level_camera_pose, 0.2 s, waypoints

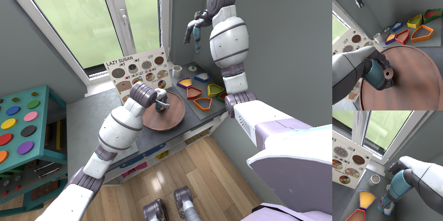R 160 351 715, 1 100 0, -37 1 93, 119, tips 21 -14 152, 30 130 154, 6 130 155. L -32 552 395, 0 100 0, -31 0 -95, 38, tips 21 -28 153, 33 -86 155, 8 -86 154. Base. Head -22 56. Camera 673, 0 83 55, 100 0 0
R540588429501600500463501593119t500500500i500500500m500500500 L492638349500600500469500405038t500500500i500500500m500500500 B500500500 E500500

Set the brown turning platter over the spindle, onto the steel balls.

R540587429501600500463501593119 L492640349500600500469500405023t502474494i498514497m500513496 E501500
